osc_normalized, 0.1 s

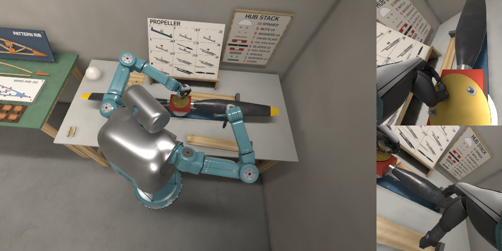R 450 -289 293, 0 0 -100, 97 26 0, 96, tips 15 -22 118, 21 115 118, 4 117 120. L 518 51 169, 0 0 -100, -97 25 0, 5, tips 21 -32 107, 18 -59 108, 7 -45 62. Base. Camera -155 -367 1199, 42 23 -88, 55 -83 4

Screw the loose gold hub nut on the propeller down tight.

[0.000, 0.000, 0.000, 0.000, 0.000, 0.000, -1.00, 0.000, 0.000, 0.000, 0.000, 0.000, 0.000, 0.000, 0.000, 0.000, -0.002, 0.000, 0.003, 0.001, -0.004, 0.092, 0.82, 0.001, 0.013, 0.006, -0.006, -0.008, -0.001, 0.000, 0.000, 0.000, 0.000, 0.000, 0.000]
